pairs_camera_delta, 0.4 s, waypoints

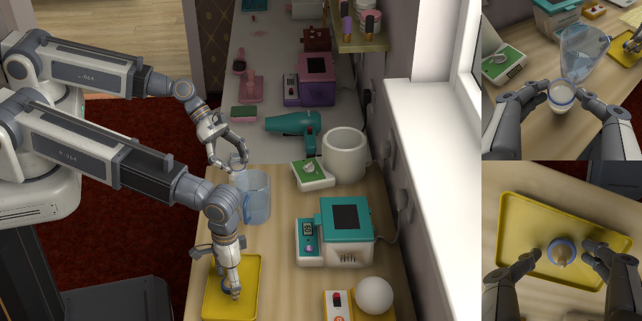R -26 285 1389, 6 79 61, -30 -57 77, 61, tips 0 -40 145, 12 38 147, -12 38 146. L -15 8 1621, 58 82 -4, -70 47 -54, 38, tips 0 28 145, 12 -25 147, -12 -30 147. Camera 1930, -7 -80 -60

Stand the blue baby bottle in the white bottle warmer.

R: position x=+0 y=+0 z=+0 grip=+1 thumb thumb_x=+0 thumb_y=+0 thumb_z=+0 index index_x=+0 index_y=+0 index_z=+0 middle middle_x=+0 middle_y=+0 middle_z=+0 | L: position x=+0 y=+0 z=+0 grip=-20 thumb thumb_x=+0 thumb_y=-29 thumb_z=-13 index index_x=+0 index_y=+24 index_z=-9 middle middle_x=+0 middle_y=+25 middle_z=-7
